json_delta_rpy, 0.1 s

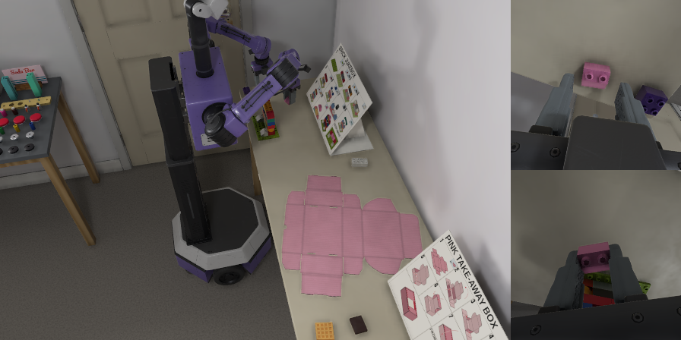R 407 115 100, 0 0 -100, 42 -91 0, 30. L 329 326 46, 0 0 -100, -98 -18 0, 48. Base. Camera 2 -1501 1479, 9 66 -74, 98 -20 -5

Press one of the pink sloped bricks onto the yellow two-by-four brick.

{"right": {"position": {"x": -11.0, "y": -5.8, "z": 9.5}, "rotation": {"roll": 0.1, "pitch": 0.0, "yaw": 7.4}, "grip": 0.22}}
